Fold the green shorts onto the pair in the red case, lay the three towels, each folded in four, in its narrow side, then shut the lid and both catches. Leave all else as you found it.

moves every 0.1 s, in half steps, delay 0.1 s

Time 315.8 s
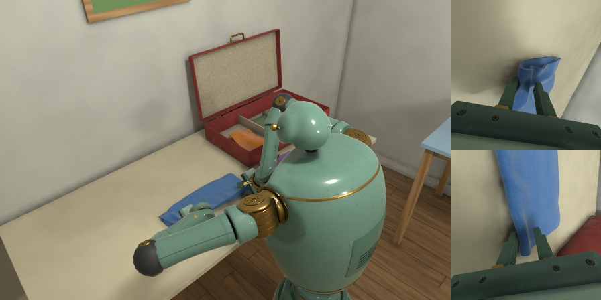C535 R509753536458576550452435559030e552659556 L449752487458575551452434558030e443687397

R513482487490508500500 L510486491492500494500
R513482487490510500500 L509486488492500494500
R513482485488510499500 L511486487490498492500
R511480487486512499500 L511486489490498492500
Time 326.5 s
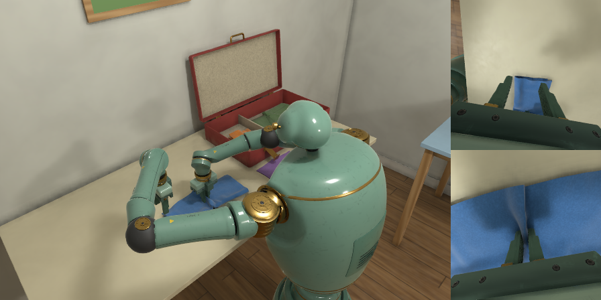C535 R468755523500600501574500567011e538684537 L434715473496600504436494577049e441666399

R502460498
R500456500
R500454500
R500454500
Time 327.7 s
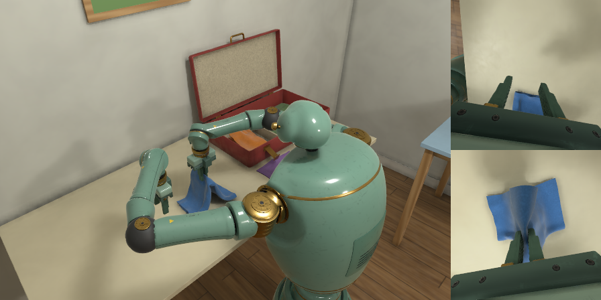C535 R468724523499600500574500567011e539665540 L434715473496600504436494577049e441666399

R502446500
R502448500
R500450500
R500454500
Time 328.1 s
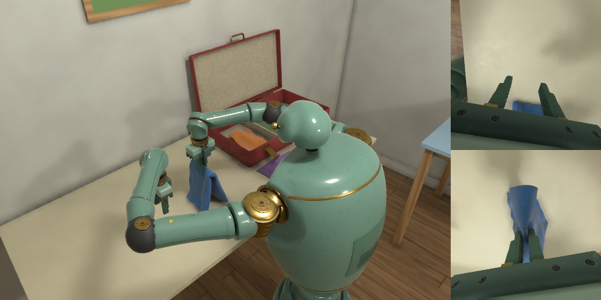C535 R468712523499600500574500567011e539658539 L434715473496600504436494577049e441666399

R500456500
R502460500500492500500
R502462500500484498500
R504464504502474498500
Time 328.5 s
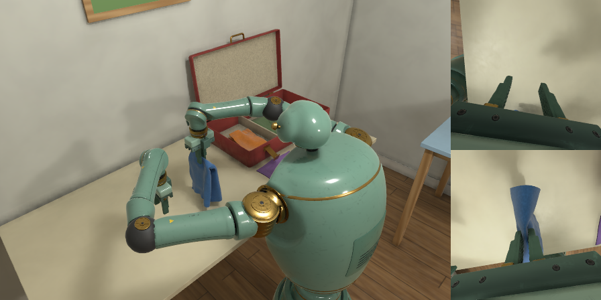C535 R468702523500600500572500569011e540652537 L434715473496600504436494577049e441666399

R508466508504466500500
R511466513504464500500
R515466515504462498500
R517466519504462498500
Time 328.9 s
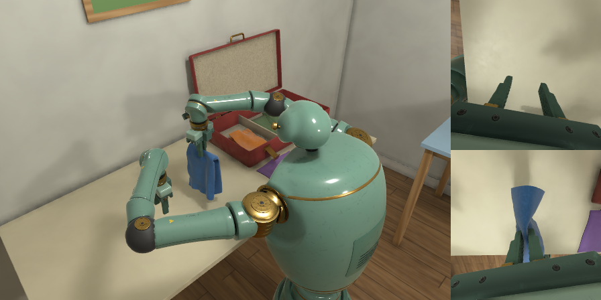C535 R469695525500600502554498584010e541647536 L434715473496600504436494577049e441666399

R519466523504462500500
R523468525504462500500
R525470529504464500500e525484525
R526472531502464498500
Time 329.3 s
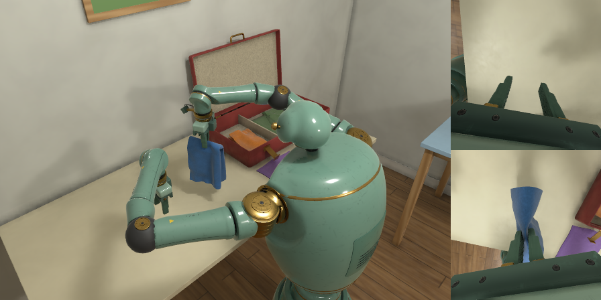C535 R474687531498600506525495597010e547641541 L434715473496600504436494577049e441667399

R526474533502464498500
R528474533504466498500
R532476534504466500500
R532480536502468500500
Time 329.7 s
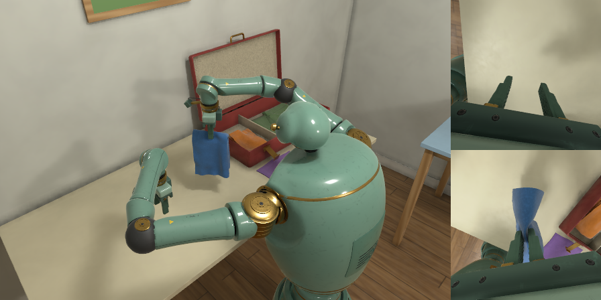C535 R479682537497600508502492600010e552638545 L434715473496600505436494577049e441667399

R530482538502468498500
R532482538504468498500
R532484538504470498500
R532486536502472500500
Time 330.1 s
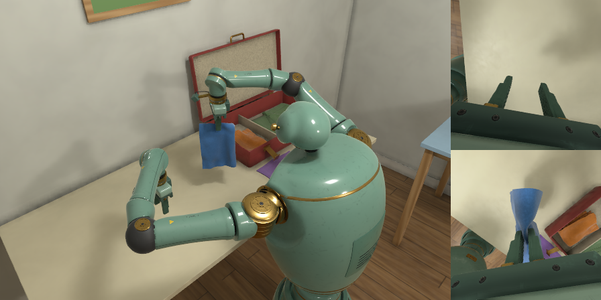C535 R486678546495599509477490597010e560635551 L434715473496600504436494577049e441667399

R530488536502472500500
R528490535502474498500
R528492533502476498500
R528494531504476500500
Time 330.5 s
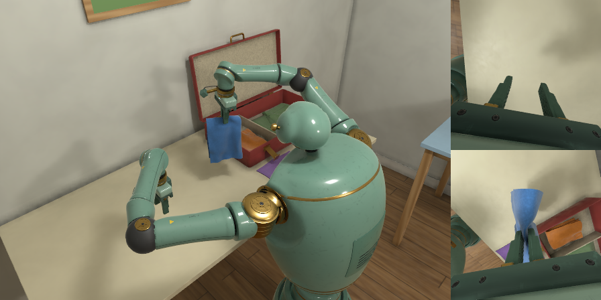C535 R493675555493599510456488589010e569633557 L434715473496600504436494577049e441667399

R526494531504478500500
R525494529502480498500
R523496527502480498500
R521498523502480500500
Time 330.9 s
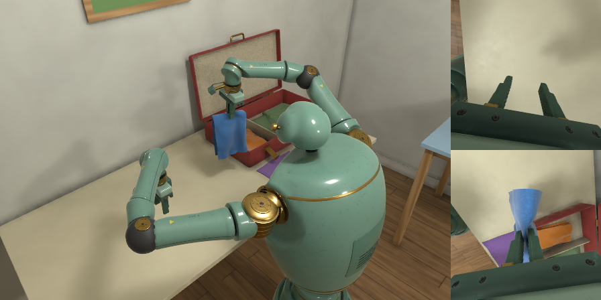C535 R498674561491599511443486581010e574632560 L434715473496600504436494577049e441667399

R519498521502484500500
R513498513500490500500
hold
hold
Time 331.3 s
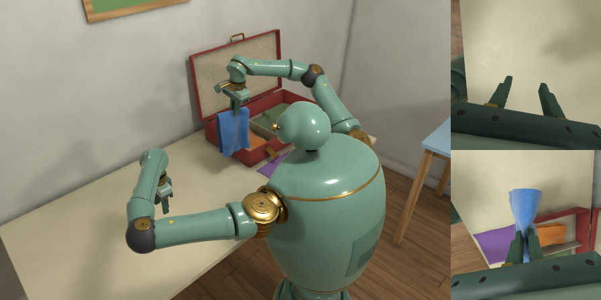C535 R502674566490599511434485574010e579633562 L434715473496600504436494577049e441667399

hold
hold
hold
hold
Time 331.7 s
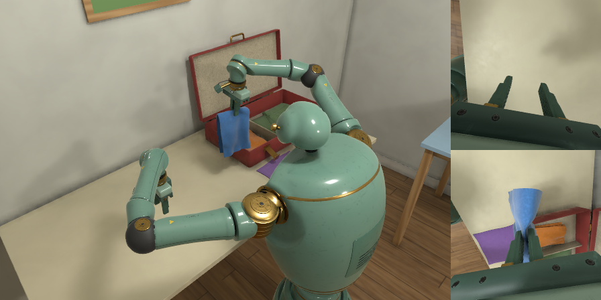C535 R502674566490599511434485574010e579633562 L434715473496600504436494577049e441667399

hold
hold
hold
hold
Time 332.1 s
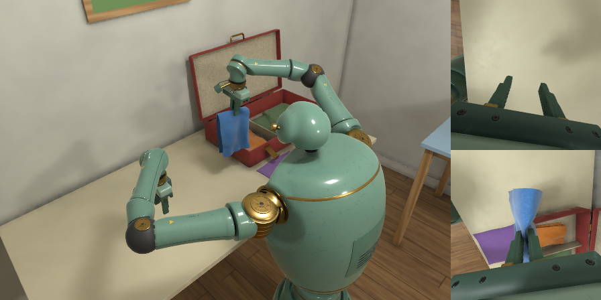C535 R502674566490599511435485574010e579633562 L434715473496600504436494577049e441667399

hold
hold
hold
hold
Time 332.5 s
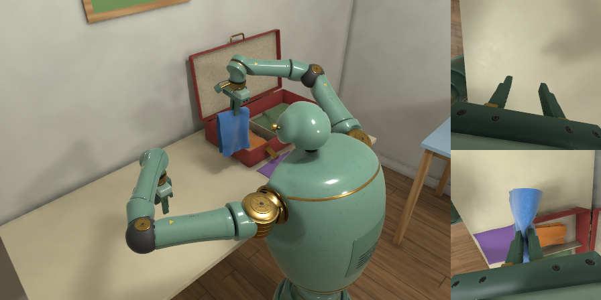C535 R502674566490599511435485574010e579633562 L434715473496600504436494577049e441667399

hold
hold
hold
hold
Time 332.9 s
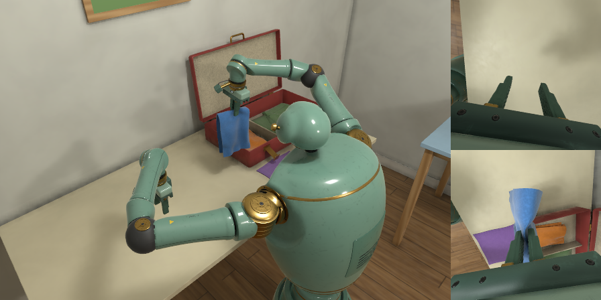C535 R502674566490599511435485574010e579633562 L434715473496600504436494577049e441667399

hold
hold
hold
hold
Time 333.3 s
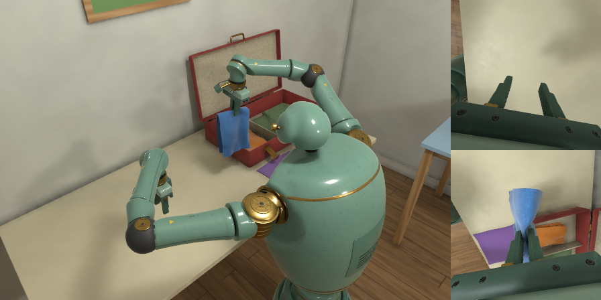C535 R502674566490599511435485574010e579633562 L434715473496600504436494577049e441667399

hold
hold
B501499500
B504495500
B507491500
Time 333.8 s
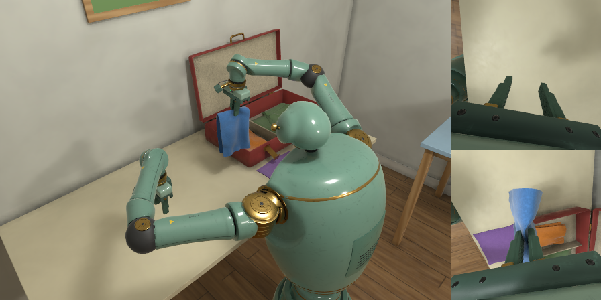C535 R502674566490599511435485574010e579633562 L434715474496600505436494577049e441667399

B510488500
B513484499
B515480499
B518477500
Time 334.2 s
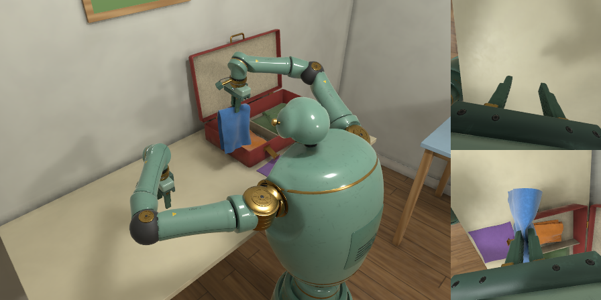C535 R503674574490599511435485574010e580633569 L435715482496600505436494577049e442667406

R502500502 B520475500
B521473499
B523471499
B524471499
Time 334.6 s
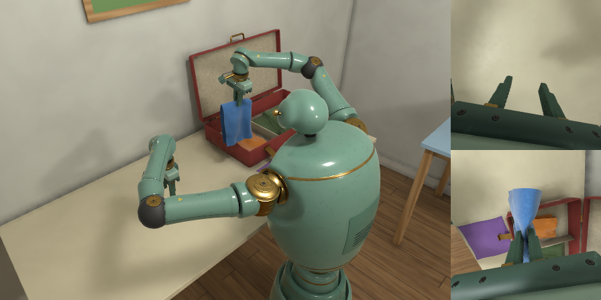C535 R506674588490599511435485574010e583633583 L438715496496600505436494577049e445667420

B524471499
B523471500
B522472500
B520474499
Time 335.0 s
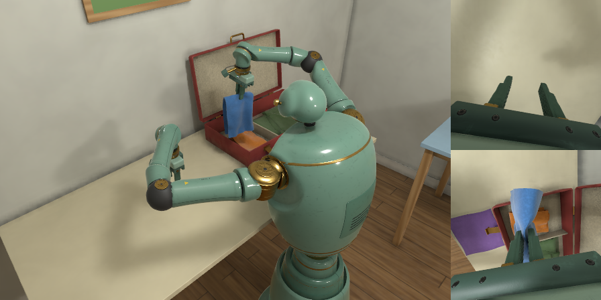C535 R509674605490599511435485574010e586633599 L441715513496600504437494577049e447667437

B518477499
B517479500
B514482500
B511486499
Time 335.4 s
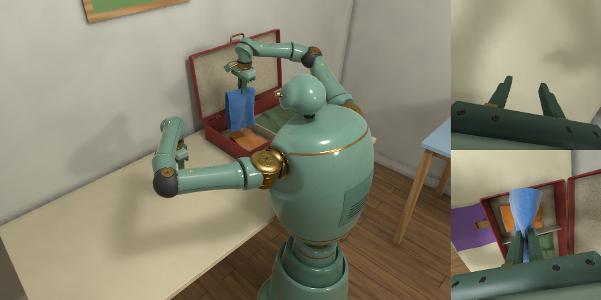C535 R511674618490599511435485575010e588633612 L443715526496600504437494577049e449667450

B508490499
B505494500
hold
hold
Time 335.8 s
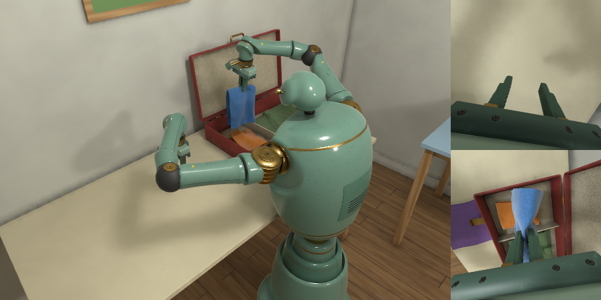C535 R512674623490599511435485575010e589633618 L444715531496600504437494577049e450667456

hold
hold
hold
hold
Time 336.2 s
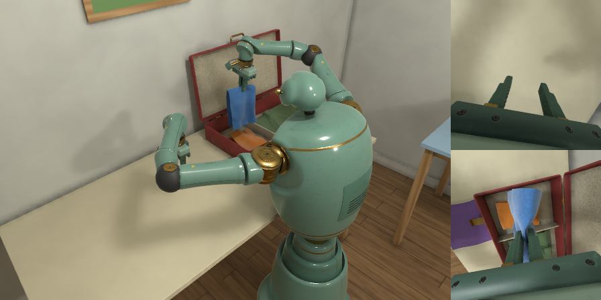C535 R512674623490599511435485575010e589633618 L444715531496600504437494577049e451667456

hold
hold
hold
hold
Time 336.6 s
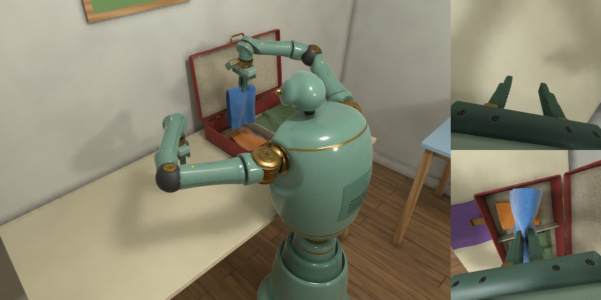C535 R512674622490599511435485575010e589633618 L444715531496600504437494577049e450667456

hold
hold
hold
hold
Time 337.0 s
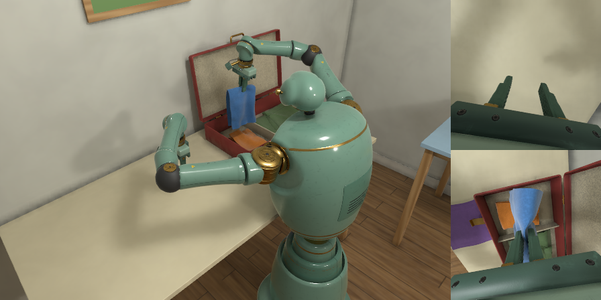C535 R512674622490599511435485575010e589633618 L444715531496600504437494577049e450667456

hold
hold
hold
hold
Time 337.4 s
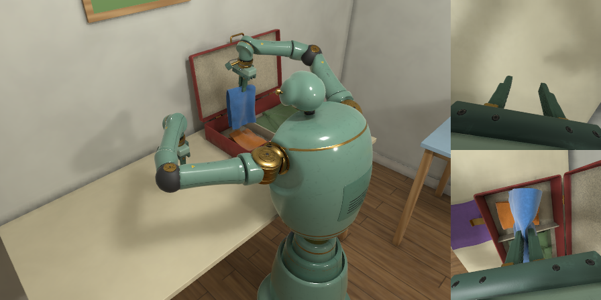C535 R512674622490599511435485575010e589633618 L444715531496600504437494577049e450667456

hold
hold
hold
hold
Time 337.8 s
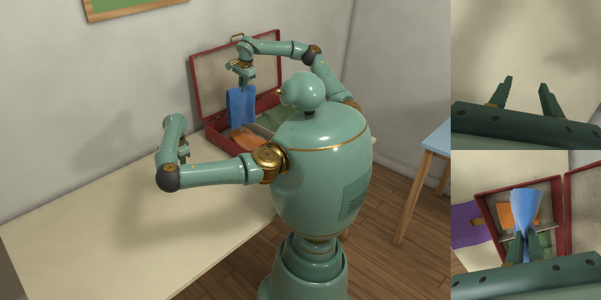C535 R512674622490599511435485575010e589633618 L444715531496600504437494577049e450667456

hold
hold
hold
hold
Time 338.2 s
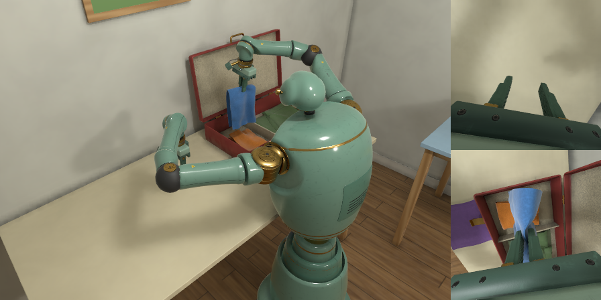C535 R512674622490599511435485575010e589633618 L444715531496600504437494577049e450667456

hold
hold
hold
hold
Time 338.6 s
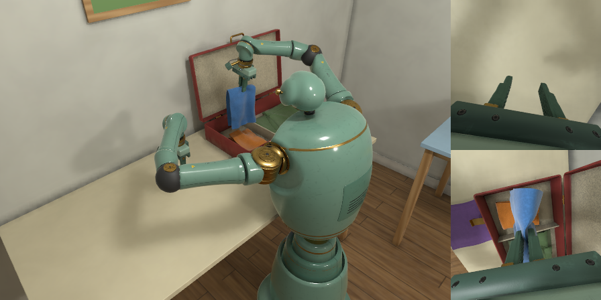C535 R512674622490599511435485575010e589633618 L444715531496600504437494577049e450667456

hold
hold
hold
hold
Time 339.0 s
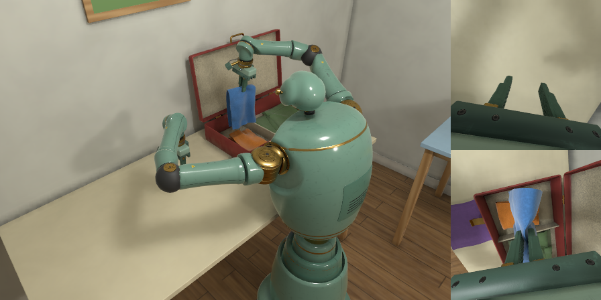C535 R512674622490599511435485575010e589633618 L444715531496600504437494577049e450667456

R496502508
R491504518502498502500
R489506523504498502500
R489506525504500502500
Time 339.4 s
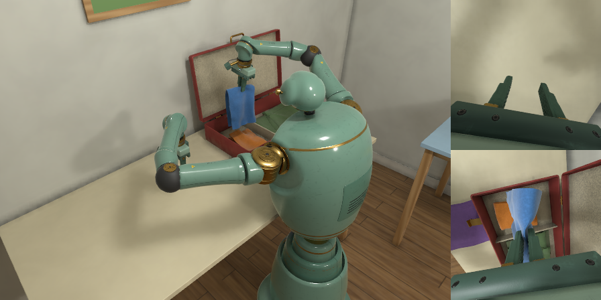C535 R511675625489599511435484574010e589633618 L444715531496600504437494577049e450667456

R489506525504500504500
R489506525506498504500
R487508527506498504500
R487512527
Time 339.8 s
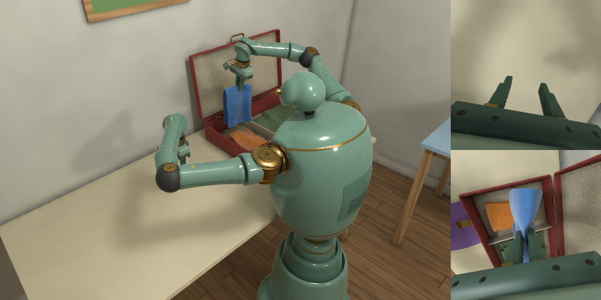C535 R508676631487598514435480574010e587635619 L444715531496600504437494577049e450667456

R487514527504500502500
R485514529506500504500
R485514529506500504500
R485516529506500504500
